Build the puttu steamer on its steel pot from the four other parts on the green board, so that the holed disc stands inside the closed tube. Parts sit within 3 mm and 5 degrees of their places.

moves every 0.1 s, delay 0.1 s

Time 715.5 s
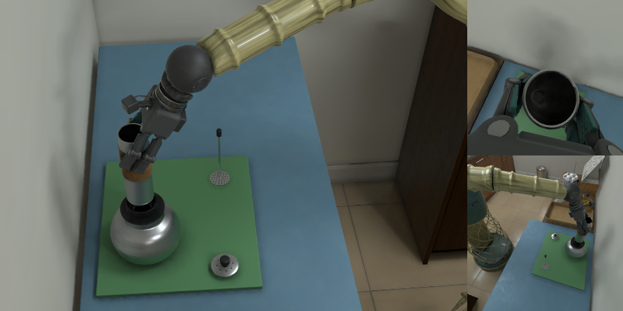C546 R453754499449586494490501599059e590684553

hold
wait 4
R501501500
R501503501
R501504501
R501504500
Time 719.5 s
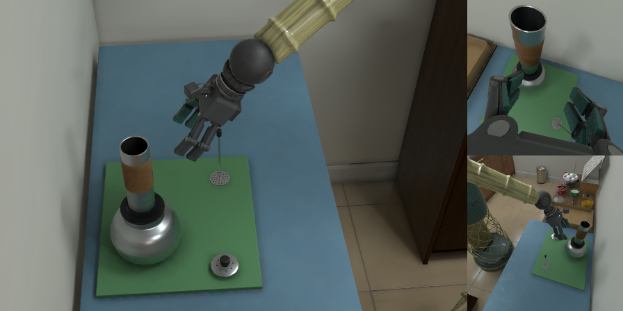C546 R480761517442582496494500600084e610659566

R524517543500503503460e520480493
R519517541500503503469e515484487
R515516536501502503500e510489486
R511515531501502502500e505494489
R508513526e502497490
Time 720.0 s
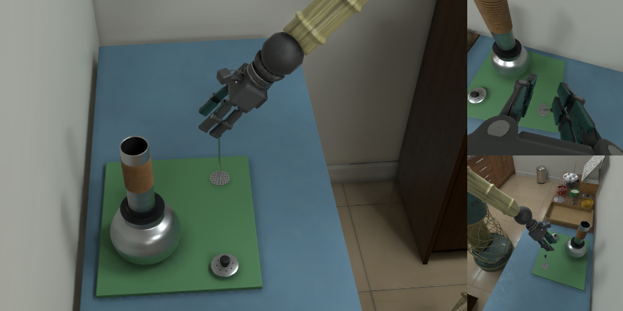C546 R492770539437577499499500600040e619650563

R504510517e499500493
R502508509
hold
hold
R500500500
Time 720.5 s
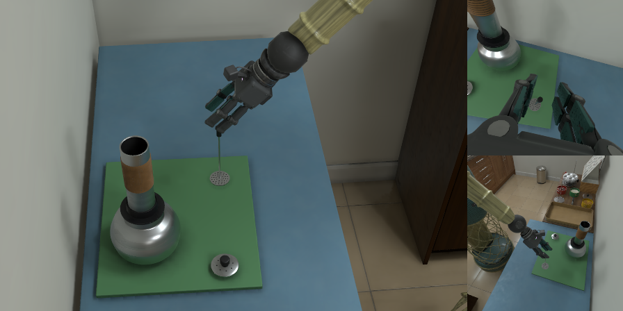C546 R494775548436577500500500600041e619649559

hold
hold
hold
R499504499
R497509499
R496511498
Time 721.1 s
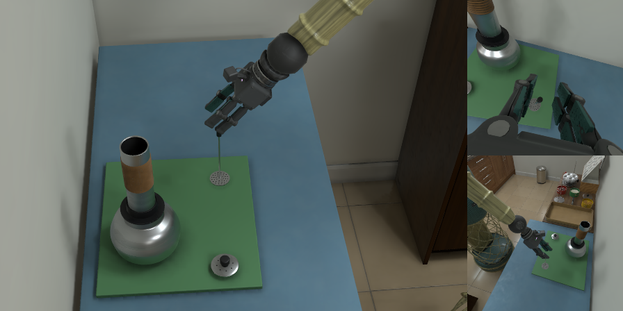C546 R494776548436577500500500600041e619650558

R497510499499500500488
R499508500
R500505501
hold
R500501499
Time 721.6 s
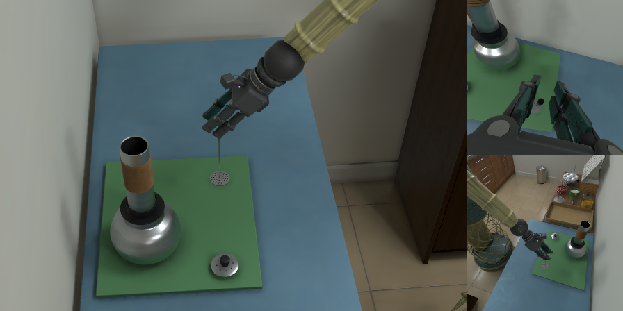C546 R492781548436577499500501600028e616652554

R500500499501500500479
hold
R500499500500500500500
hold
hold
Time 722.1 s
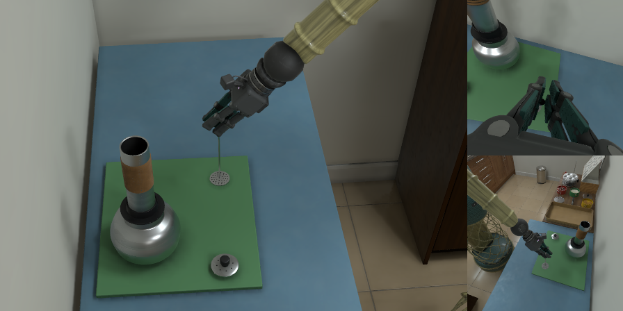C546 R492781547436577500500500600011e616652554

R500500499500500500495
hold
hold
hold
R501491500
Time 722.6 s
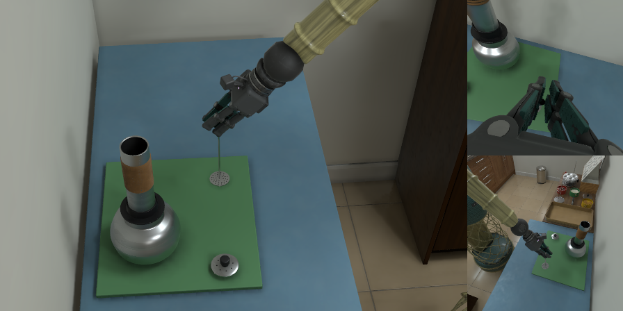C546 R492781547436577500500500600011e615652554

R500481500
R500468499
R499459499
R498452498500499501500e519494545
R496449496500498501500e518496539
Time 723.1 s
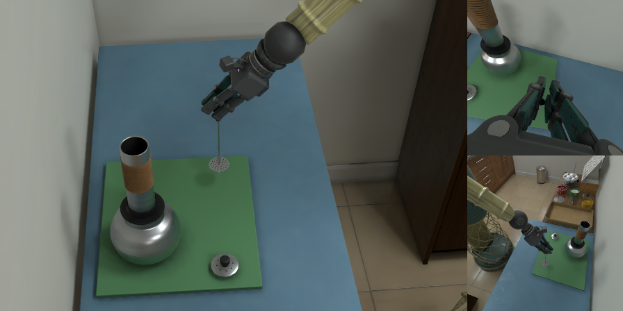C546 R492766547436577500500500600011e621649568

R494447494499498500500e515498533
R493448493499498500500e512500527
R491449492500498500500e508501520
R488450489
R486451485500498501500
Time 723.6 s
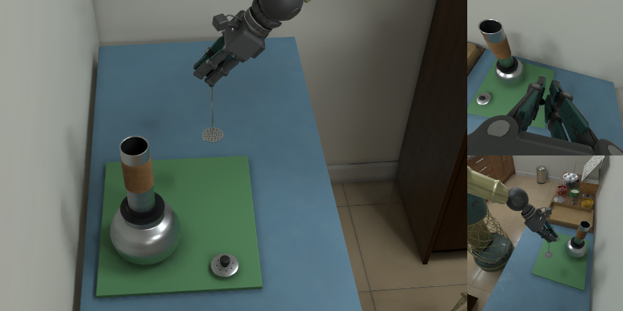C546 R488738544436577498497500600011e629648585

R484454483
R481456481500498500500
R478458477500498500500
R475461473e483506480
R474466470500499501500e480507474
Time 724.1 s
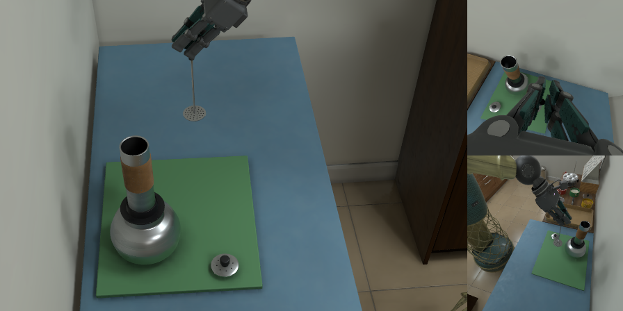C546 R479716535437577496494500600011e625651585

R472469466500498501500e477510470
R471474464500498501500
R471479462
R472482460500499501500
R474487461
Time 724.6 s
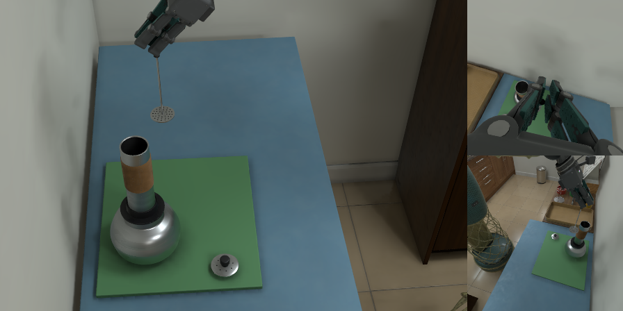C546 R463699516437578494491501600011e611658568

R477492465500499502500
R482498470
R487503478
R492505486
R496507493
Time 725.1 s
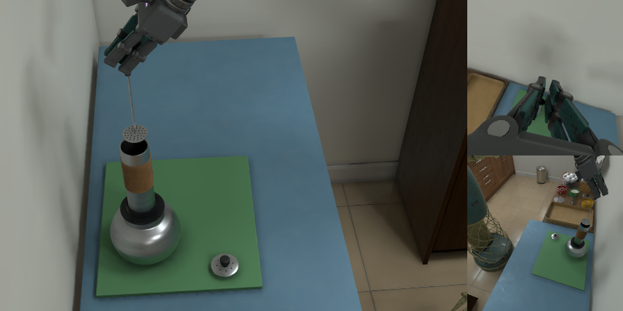C546 R453697501437577493490500599011e600669550

hold
hold
hold
R501500499
hold
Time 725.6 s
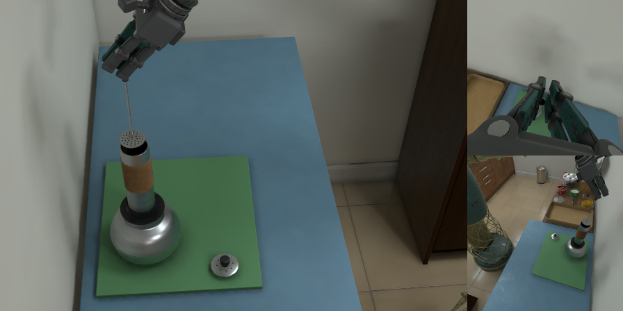C546 R452699499436577493490500599011e599670549

hold
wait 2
R500504500
R500508500500500499500
R500510500
R500509500
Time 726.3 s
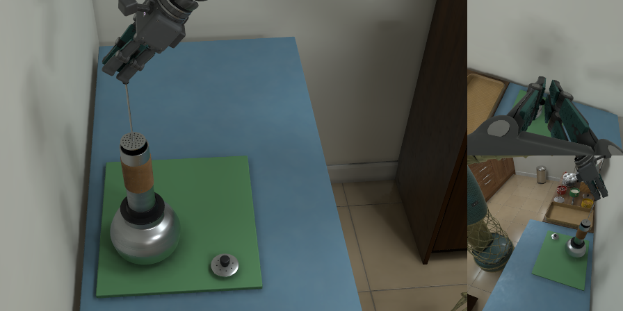C546 R452701499437577493490500599011e598670549

R500510500501500500500e501499499
R501512500e501499499
R501520499e500500503
R500528500e499502505
R500535501e498503506
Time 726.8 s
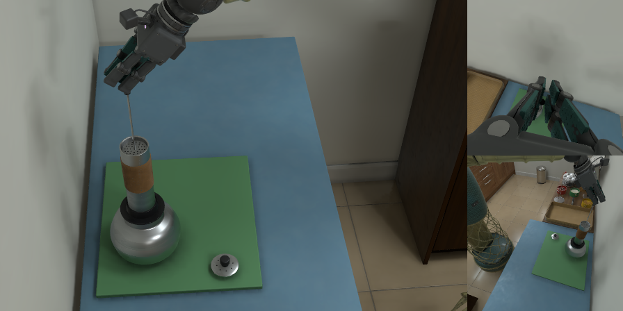C546 R452708499437577494490500600011e599670550

R500539500e497504506
R500541500e496505504
R500541500e496506503
R501540500e496506502
R501536500e496506501
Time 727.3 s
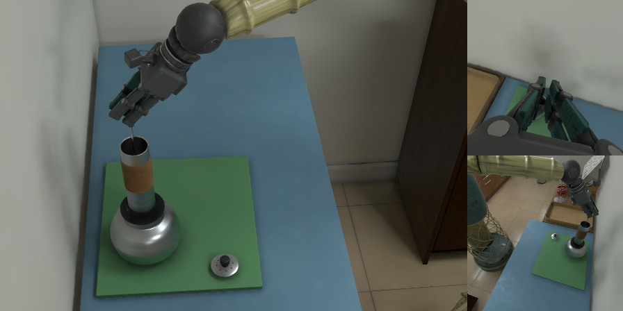C546 R451727499437577494490500599011e597673552

R501530500e496506500
R500524499e497505499
R500517499e497504499
R501512500e498503500
R501509500e499502500
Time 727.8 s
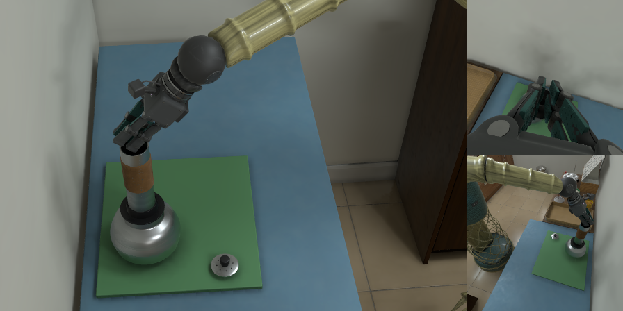C546 R451745498437577494490500600011e595676552

R501507500e499501500
hold
R500501500
R500499500
hold
hold
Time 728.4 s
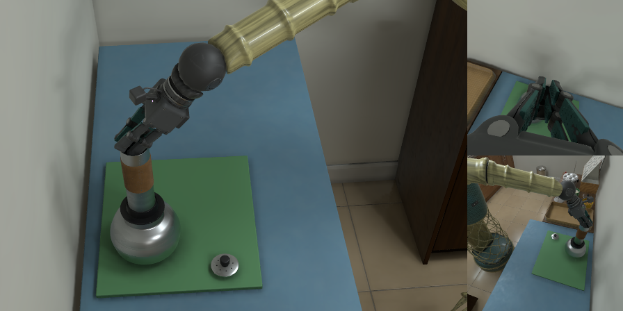C546 R451748499437577494490500600011e594676552

hold
hold
hold
R500499499
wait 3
R501500500500500500510
R501499500500500500504
R500499500
hold
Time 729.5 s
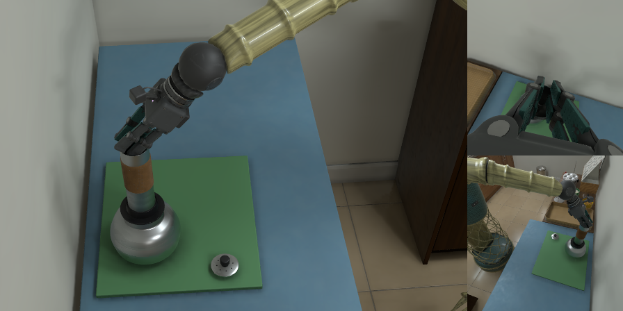C546 R452748498437577494490500600015e594676552

hold
hold
hold
R502491500
R505483500
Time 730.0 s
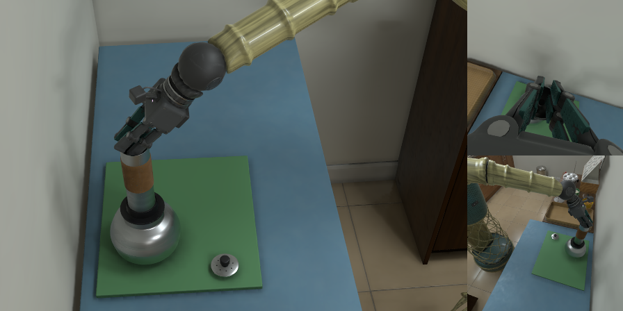C546 R452748498437577494490500600015e594676552

R511481500
R518486498500499500500
R527500494500497499500e517479504
R536515491500496498500
R540526490501495497500
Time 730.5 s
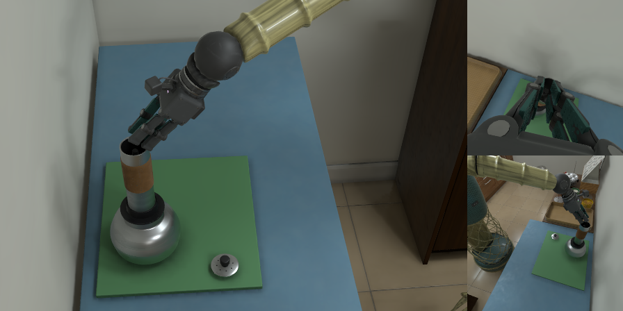C546 R459742497437577493488500599015e600669554

R539532489501493496500
R536538489501492496500
R533541489501492496537
R532543488501492495500
R529544488501491495500e494507504
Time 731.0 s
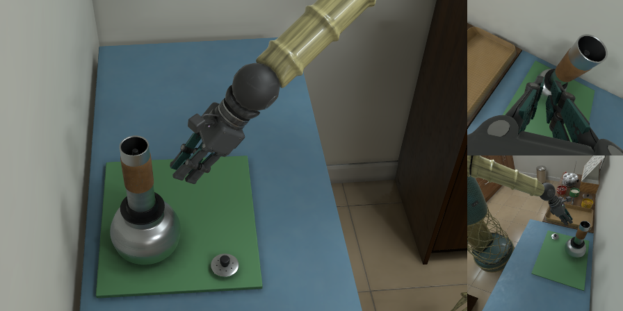C546 R479760491442581487476499597016e605663557

R525546489501491496500
R524547489501491496500
R521549489501492496500
R517549490501493496500
R514547490500494496500e484521495
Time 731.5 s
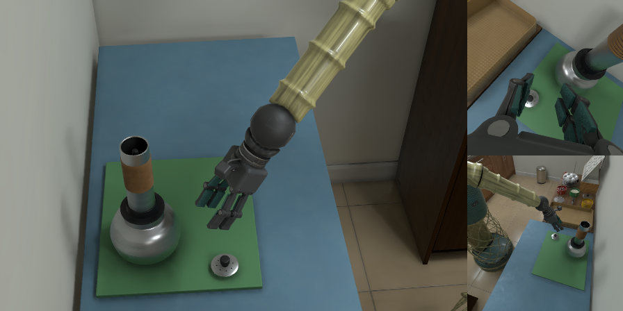C546 R494787484452585479460499591052e600668557

R510542491500495497500
R506535493500496498500
R503528495
R500519497500499500500
R500512498
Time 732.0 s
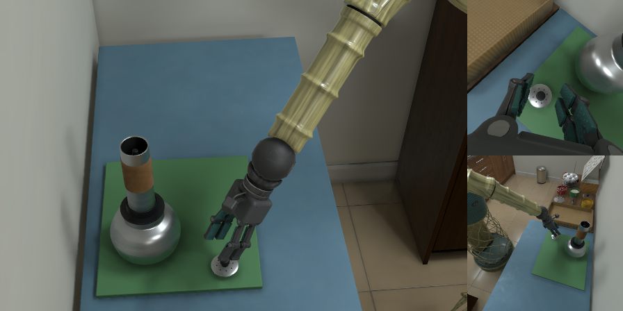C546 R497806481457587476453501588052e593678554

R500505499
hold
hold
hold
hold
R499506500
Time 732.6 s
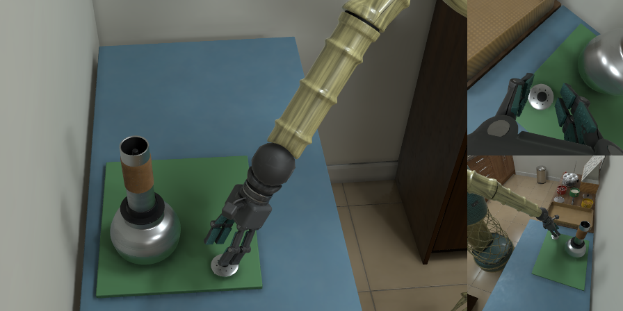C546 R497809480457587476453501588052e592680552

R498513499
R497516498
R498514498501500500486
R499511499
R500507500
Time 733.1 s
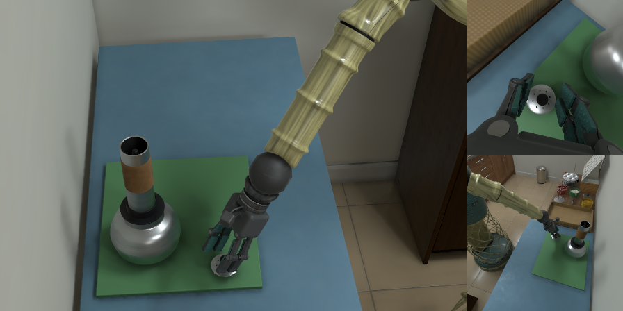C546 R496816479457587477453500588047e590684550

R500503500
R500501500
hold
R500500500500500500476
hold
hold
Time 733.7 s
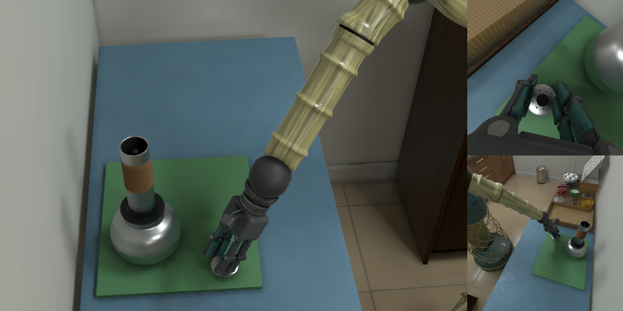C546 R496817480457587477453500588036e589685549

hold
hold
R500499499500500500492
hold
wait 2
R500491500
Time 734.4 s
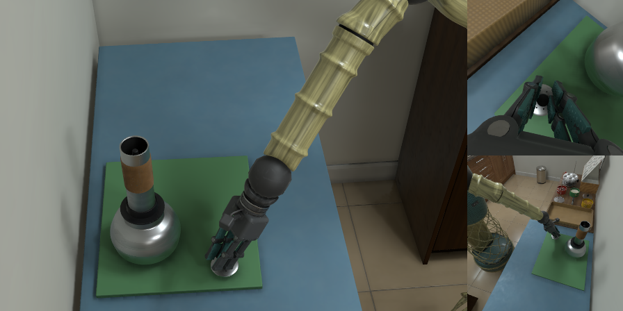C546 R496817479457587477453500588021e589685549

R499481500e506490506
R496469500500501500500e508487511
R494461499
R491454499500502500500
R489450500500503500500
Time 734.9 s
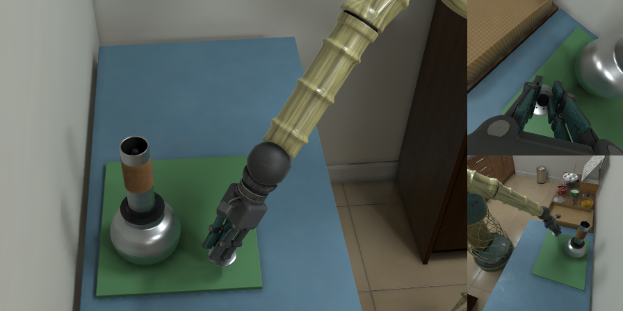C546 R494805479457587477454500589021e592680553

R488449500499503500500
R487450501500503500500e509488509
R485451502500504500500e509488504
R484450502500504500500e508490503
R483451503500504500500
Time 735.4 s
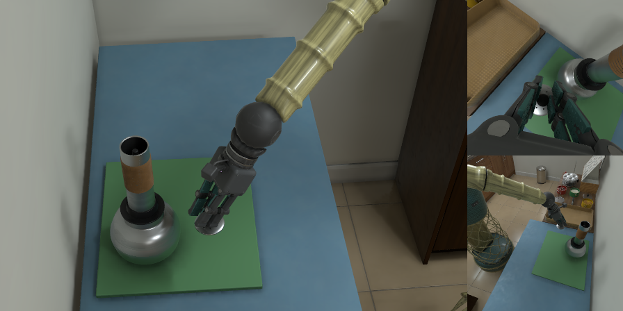C546 R487778480456587480459501591021e597673559

R481451504500504501500
R479452506500504501500
R478453506500503500500
R476455509500503500500
R473458511500504500500e497503492
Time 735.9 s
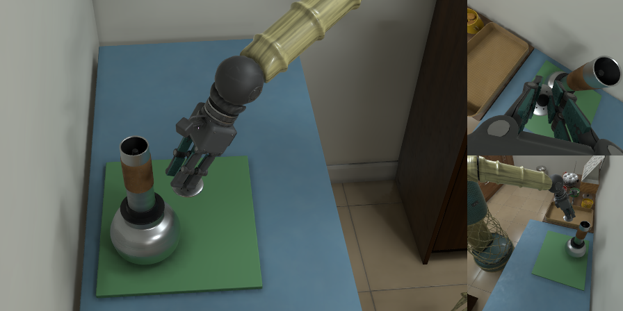C546 R478754483454587482465501594021e598672560

R469460514500504501500e494506490
R467465516500503501500e490512490
R467477519500502501500
R468489521500502501500
R473500519
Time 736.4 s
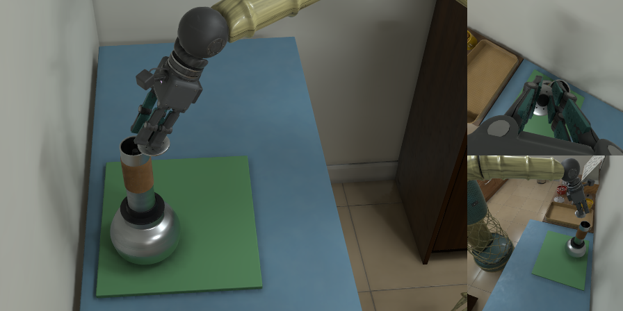C546 R462733490454587485471501596021e594677556

R481508513
R489511508
R495509504
R499505501500501500500
hold
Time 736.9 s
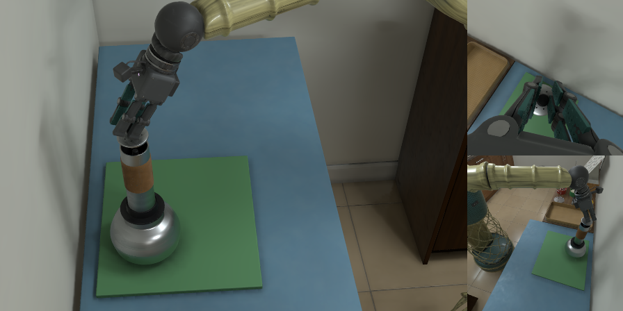C546 R451736498453587486472501596021e589686555

hold
hold
hold
R500501500
R501503500
R501504500
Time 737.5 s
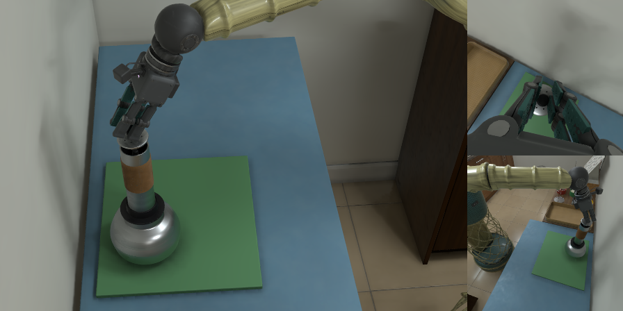C546 R451737498453587486473501596021e589686555

R501504500
R501505500
R500505500
R500505500
R500505499
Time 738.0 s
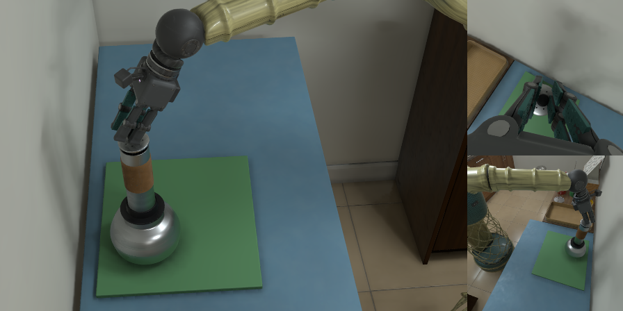C546 R451739498453587486473501596021e588686556

R501505499
R501505500
R500504500
hold
hold
